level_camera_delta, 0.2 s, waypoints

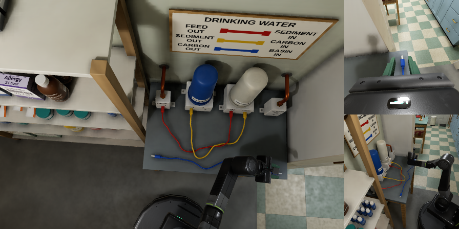R 462 1229 29, 77 62 -10, -13 0 -99, 34. Base. Camera 1295, 0 97 23, 100 0 0

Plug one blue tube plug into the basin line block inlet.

R503512500500501499500 B500500500
